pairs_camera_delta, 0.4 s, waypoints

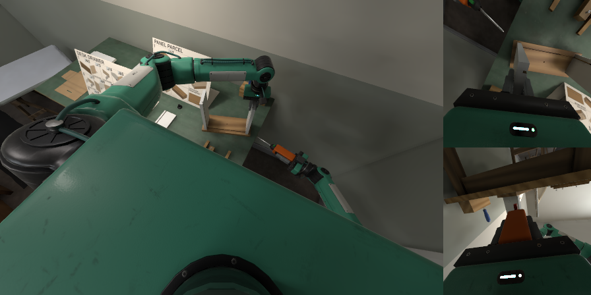R 315 25 786, -76 -55 33, -64 69 -32, 42. L 153 -196 732, 0 43 90, -99 -12 6, 15. Base. Head 28 65. Camera 775, 0 -42 -91

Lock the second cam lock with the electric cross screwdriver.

R: position x=+0 y=+0 z=-1 rotation rx=+0.1 ry=+0.0 rz=+0.0 grip=-10 | L: position x=+7 y=-63 z=+28 rotation rx=-0.1 ry=-10.7 rz=-22.8 grip=-15 | base forward=+0 left=+0 turn_left=+0.0 | head pan=+0.2 tilt=-0.1
